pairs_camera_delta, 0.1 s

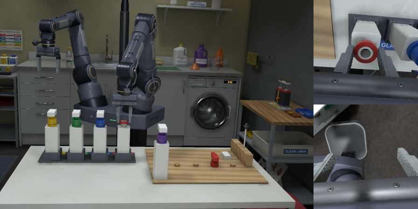R -565 -181 1958, -5 97 22, -91 -13 39, 110. L -147 69 1682, -5 97 22, -99 -3 -11, 41. Base. Camera 635, 5 -97 -22

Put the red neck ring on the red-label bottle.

R: position x=+0 y=+0 z=+0 | L: position x=+1 y=+5 z=+2 rotation rx=+0.0 ry=+0.0 rz=-0.1 grip=-8 | base forward=+0 left=+0 turn_left=+0.0
